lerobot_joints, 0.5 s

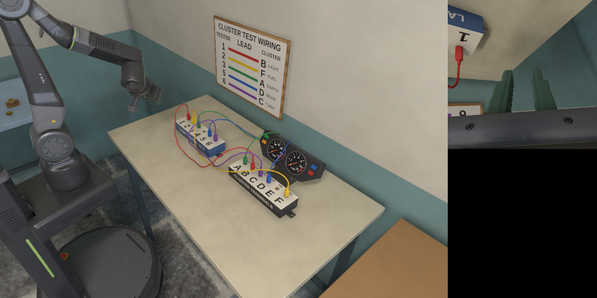R joints 14 13 109 49 40 -73, 456 -29 164, 52 37 -77, -47 88 11, 21. Torso joints 419. Base. Camera -137 -973 761, 57 54 -62, 68 -74 -2
{"j1.pos": 13.8, "j2.pos": 12.5, "j3.pos": 109.4, "j4.pos": 48.7, "j5.pos": 40.5, "j6.pos": -73.0, "grip.pos": 19, "t1.pos": 419.2, "forward.pos": 0.0, "left.pos": 0.0, "turn_left.pos": 0.0}

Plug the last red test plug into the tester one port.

{"done": true}
